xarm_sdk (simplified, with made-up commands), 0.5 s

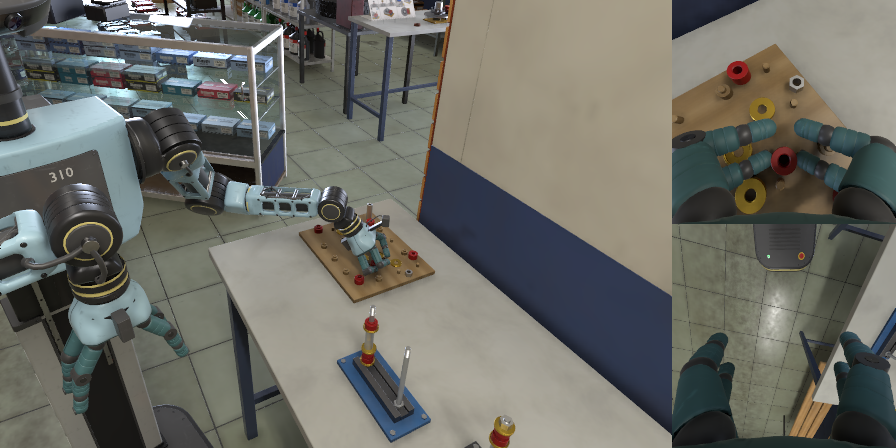R 412 -8 292, 0 0 -100, 0 100 0, 112, tips 19 -66 131, 19 66 131, -19 66 131, -19 -66 131. L 278 657 23, 48 42 -77, 66 -75 0, 14, tips 19 16 108, 19 -14 107, -19 -18 109, -19 19 109. Base. Camera 883 -94 802, -60 57 -57, 67 74 3
right.set_servo_cartesian([411.8, -8.2, 292.1, -179.9, -0.1, 180.0])
right.set_gripper_position(850)
right.move_thumb(18.6, -65.8, 131.2)
right.move_index(18.6, 65.7, 131.2)
right.move_middle(-18.6, 65.7, 131.2)
right.move_ring(-18.6, -65.7, 131.2)
left.set_servo_cartesian([277.9, 656.8, 23.1, -180.0, -39.3, 41.3])
left.set_gripper_position(108)
left.move_thumb(18.6, 16.1, 107.9)
left.move_index(18.6, -14.3, 106.8)
left.move_middle(-18.6, -18.5, 109.1)
left.move_ring(-18.6, 18.9, 109.4)
base.move(0.0, 0.0, 0.0)

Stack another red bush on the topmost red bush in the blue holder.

right.set_servo_cartesian([411.8, -8.3, 292.1, -179.9, -0.1, 180.0])
left.set_servo_cartesian([279.3, 655.5, 38.5, -180.0, -39.3, 41.3])
left.set_gripper_position(138)
left.move_thumb(18.6, 17.5, 109.3)
left.move_index(18.6, -17.4, 108.5)
left.move_middle(-18.6, -15.8, 109.8)
left.move_ring(-18.6, 15.6, 109.0)
base.move(0.0, 0.1, 0.0)
